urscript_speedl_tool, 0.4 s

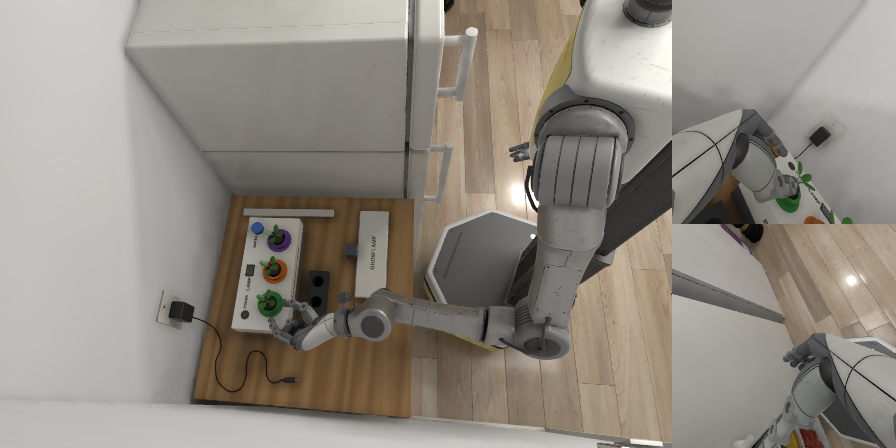R 404 1243 733, -95 29 -13, 17 81 56, 104, tips 9 -10 133, 25 112 135, 7 113 135, -11 113 131. L -259 1008 207, -77 31 56, 57 -5 82, 20, tips 14 -25 134, 17 -75 136, 7 -47 80, -11 -43 72. Base. Camera 2046, -12 92 39, 99 13 0

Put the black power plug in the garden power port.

speedl(in_tool([0.000, 0.000, -0.001, 0.00, 0.00, 0.00]), a=5) # right
rq_move(0) # right
set_thumb([0.000, 0.000, 0.000]) # right
set_index([0.000, 0.000, 0.000]) # right
set_middle([0.000, 0.000, 0.000]) # right
set_ring([0.000, 0.000, 0.000]) # right
speedl(in_tool([0.023, -0.078, -0.084, 0.43, -0.74, -0.23]), a=5) # left
rq_move(213) # left
set_thumb([-0.001, 0.000, 0.000]) # left
set_index([0.000, 0.003, 0.000]) # left
set_middle([0.000, 0.000, 0.002]) # left
set_ring([0.000, 0.000, -0.006]) # left
set_base([0.000, 0.000, 0.000])
